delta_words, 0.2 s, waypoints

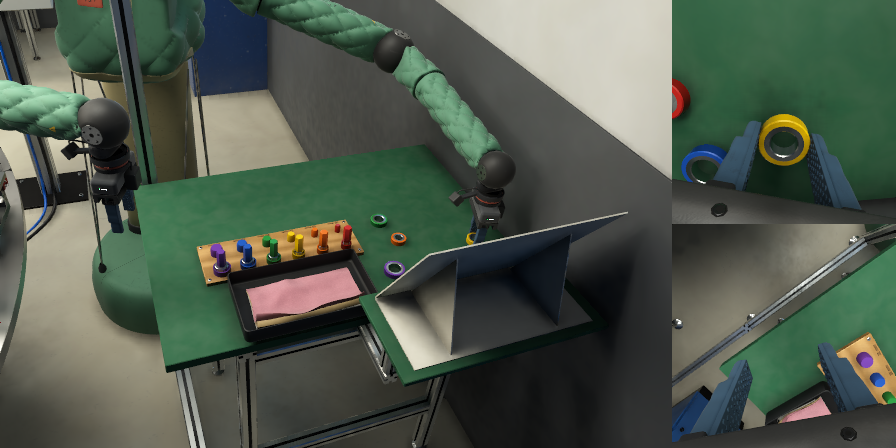R -366 759 893, 0 100 0, 5 0 100, 59. L 424 954 1112, 0 100 -1, -1 1 100, 41. Base. Camera 1771, 5 64 76, 100 -7 0

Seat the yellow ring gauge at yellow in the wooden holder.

R right 0 cw 1 L left 42 up 47 near 1 tipaway 1 tipright 1 close 10 B500500500
